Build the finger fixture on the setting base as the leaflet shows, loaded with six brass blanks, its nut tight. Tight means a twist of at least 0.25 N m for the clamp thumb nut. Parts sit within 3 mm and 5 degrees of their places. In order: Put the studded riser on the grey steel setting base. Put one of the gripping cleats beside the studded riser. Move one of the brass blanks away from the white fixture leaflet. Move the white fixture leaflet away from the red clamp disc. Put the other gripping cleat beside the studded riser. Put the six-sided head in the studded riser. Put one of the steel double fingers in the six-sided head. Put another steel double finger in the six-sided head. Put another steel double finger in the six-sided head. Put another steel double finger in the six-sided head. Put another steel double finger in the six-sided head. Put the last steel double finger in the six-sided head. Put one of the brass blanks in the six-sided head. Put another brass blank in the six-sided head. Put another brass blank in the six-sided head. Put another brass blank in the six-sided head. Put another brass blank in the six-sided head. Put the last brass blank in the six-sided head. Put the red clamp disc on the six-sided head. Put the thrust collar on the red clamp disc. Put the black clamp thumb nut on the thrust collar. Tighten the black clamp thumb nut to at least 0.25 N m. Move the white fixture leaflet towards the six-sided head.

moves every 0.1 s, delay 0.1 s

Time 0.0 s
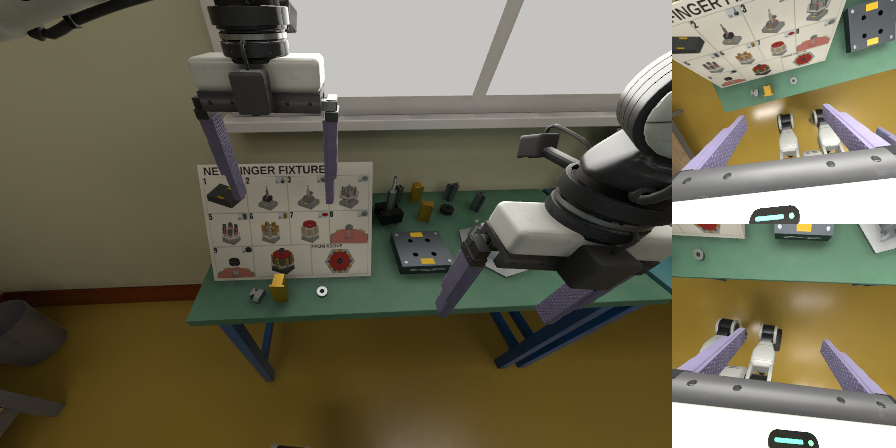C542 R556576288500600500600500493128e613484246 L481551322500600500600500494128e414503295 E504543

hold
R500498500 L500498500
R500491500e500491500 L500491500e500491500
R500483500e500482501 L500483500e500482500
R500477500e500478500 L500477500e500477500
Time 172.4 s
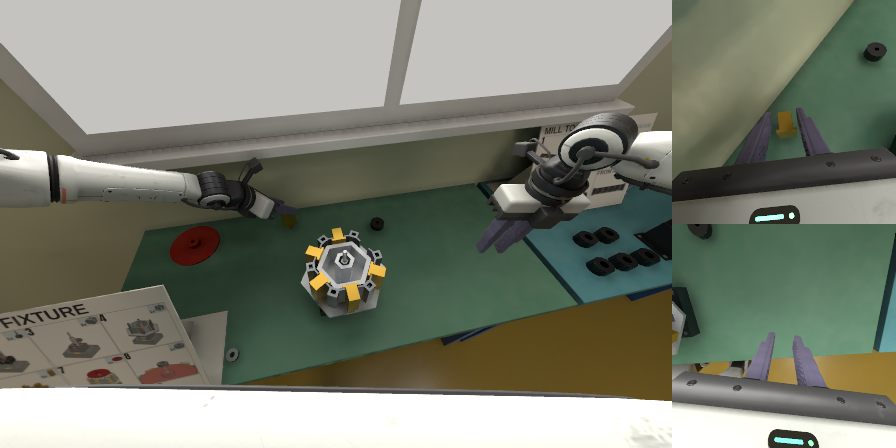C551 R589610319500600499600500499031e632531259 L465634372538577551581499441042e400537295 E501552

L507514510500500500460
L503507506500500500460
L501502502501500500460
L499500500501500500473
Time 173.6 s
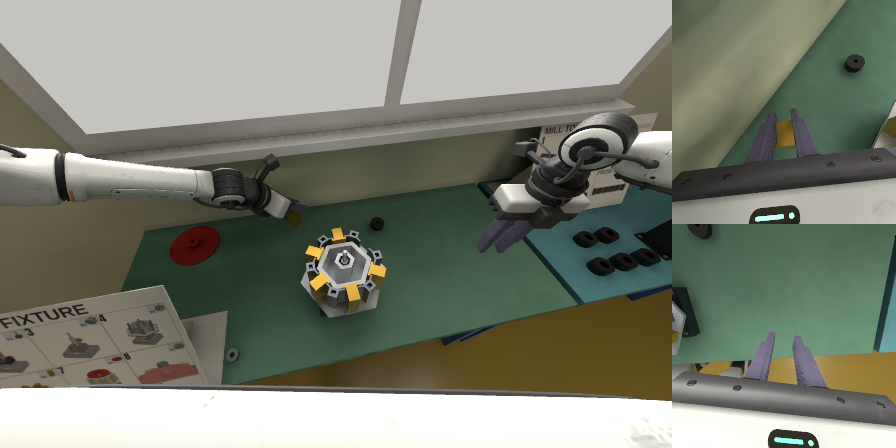C551 R589610319500600499600500499031e632531259 L478621364539577551578501438024e397532293 E501552

L543452467498506501500
L544455468498506502500
L544461468498506501500e524472508
L547472468499505500500e527480510
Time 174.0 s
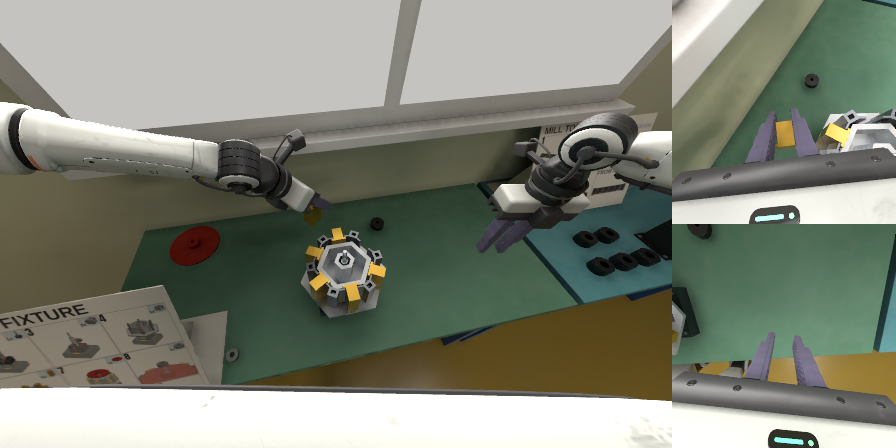C551 R589610319500600499600500499031e632531259 L497602350541579545573501432024e405519296 E501552

L550483468500505499500e529491512
L549493469501505497500e532501513
L546500472501504497500e530505512
L534503479501503498500
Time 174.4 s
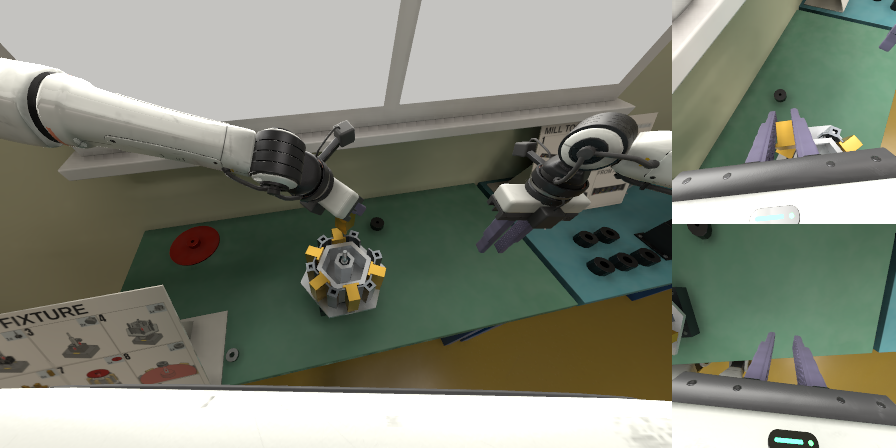C551 R589610319500600499600500499031e632531259 L518596336546578543568500427024e418519301 E501552

L520504487501502499500
L509502494
hold
hold
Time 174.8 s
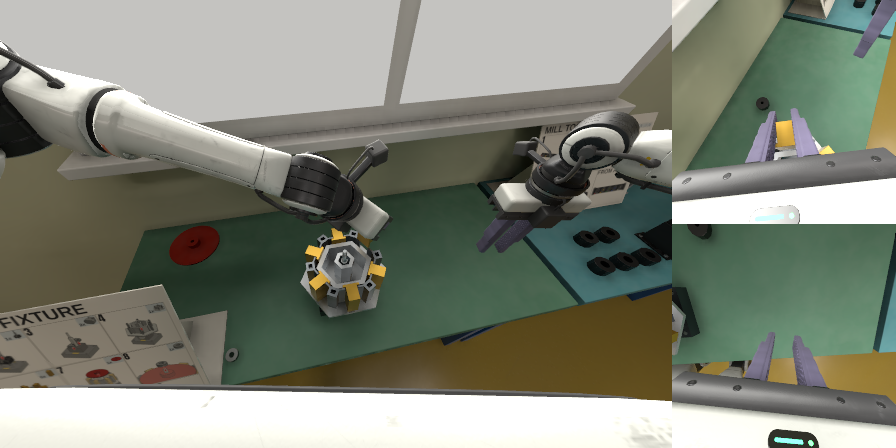C551 R589609319500600499600500499031e632531259 L526598332548577543567500425024e423521303 E501552

L499499499
hold
hold
L499500499499501501500
L499502498498501502500
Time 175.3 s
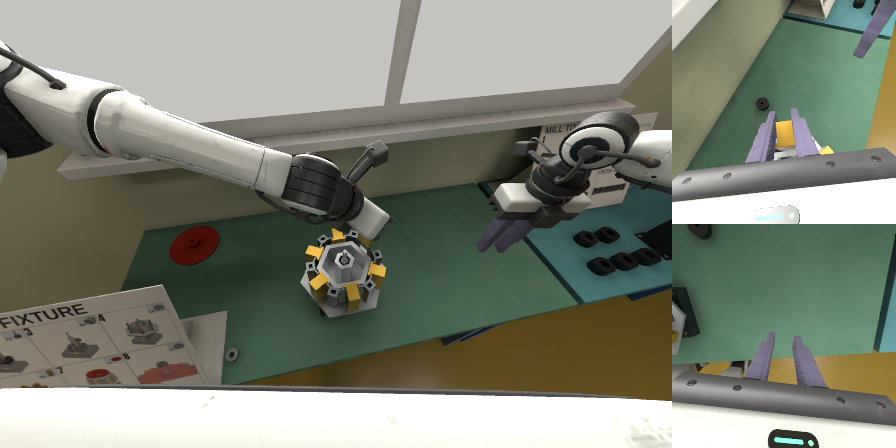C551 R589610319500600499600500499031e632531259 L526598331548577542566500425024e423520303 E501552

L500502498
L500502499
L499503500
L499505500
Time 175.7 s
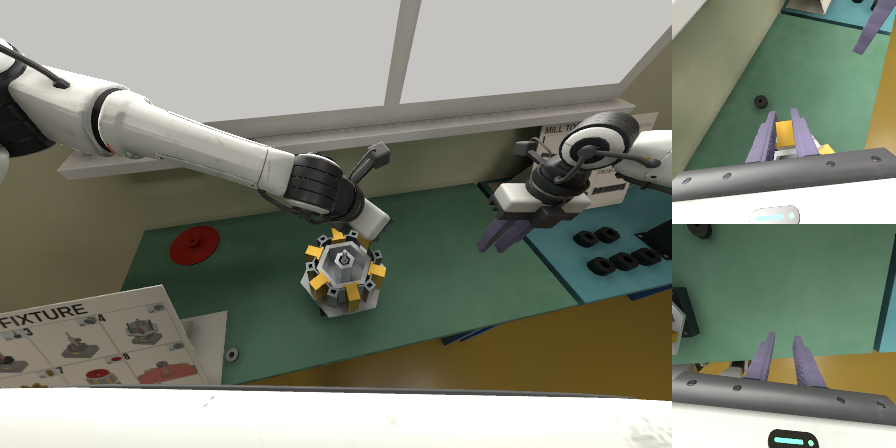C551 R589610319500600499600500499031e632531259 L526599331547578541566500425024e424521303 E501552

L499507499
L500509499
L500516499
L500523499
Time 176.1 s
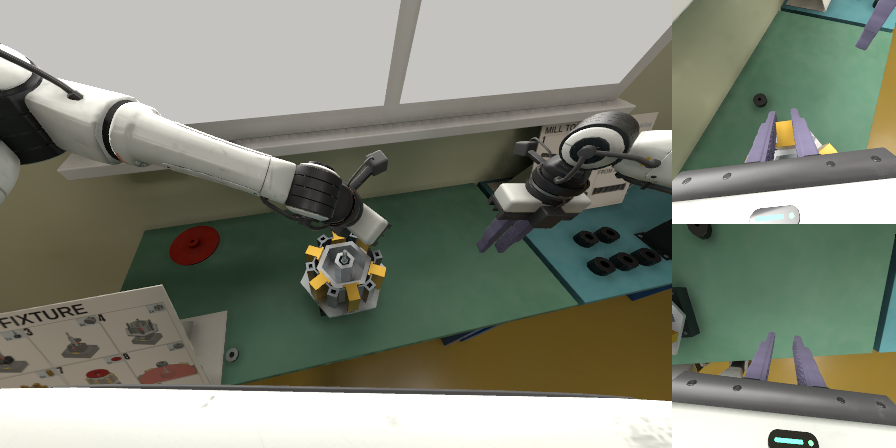C551 R589610319500600499600500499031e632531259 L526604331547578541566500425024e424525304 E501552

L499526498
L499523499
L499518499
L499512498
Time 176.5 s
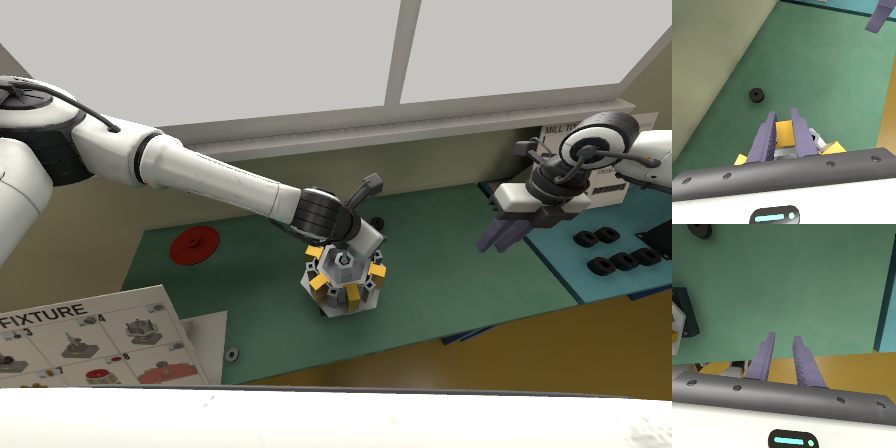C551 R589610319500600499600500499031e632531259 L526615331547578541566500425024e425533305 E501552

L499507499
L499505499
hold
hold
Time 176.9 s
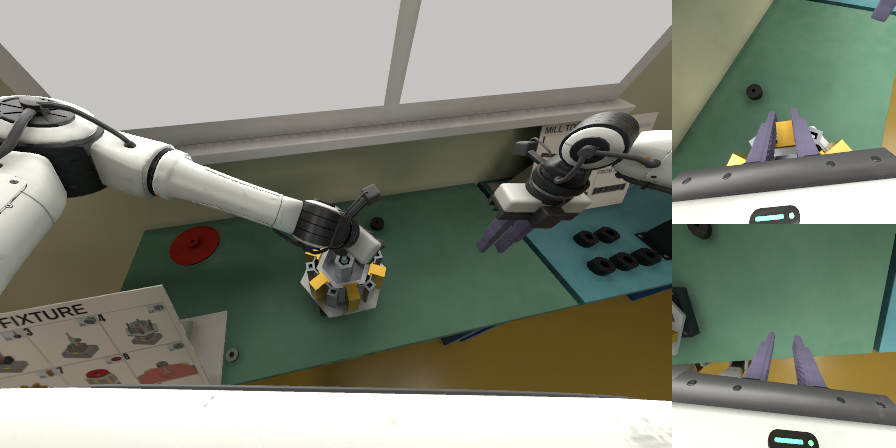C551 R589610319500600499600500499031e632531259 L526618331547578541566500425024e425535305 E501552

L500499500500500500500
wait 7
L500500500500500500510
L500500500500500500507
hold
hold
